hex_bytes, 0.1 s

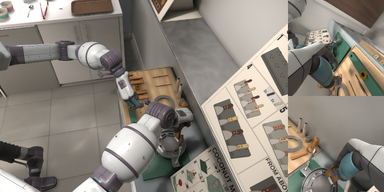R 171 854 548, 6 100 4, 88 -7 48, 0, tips 22 44 153, 25 69 155, 9 55 80. L -21 903 742, 53 84 12, -22 0 98, 34, tips 21 -31 154, 30 -85 154, 5 -85 155. Base. Camera 1027, 1 76 65, 100 -2 0

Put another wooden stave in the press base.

7FF80B7FE800800800FF88008008008008008008008008007B690E88F81798E7F8B68800800800800800800800800800800800800
